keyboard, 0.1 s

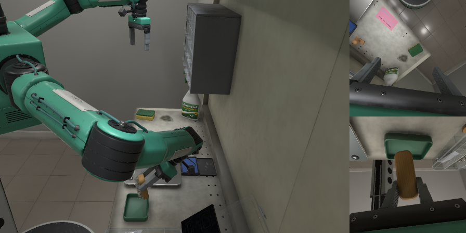R -82 603 666, -71 67 -21, 32 5 -95, 35. L -147 287 1215, 0 100 0, -62 0 78, 110. Camera 716, 2 47 88, 100 -4 0

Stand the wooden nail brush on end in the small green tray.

R> a5 f3 s2 k2 e1 j2 x4
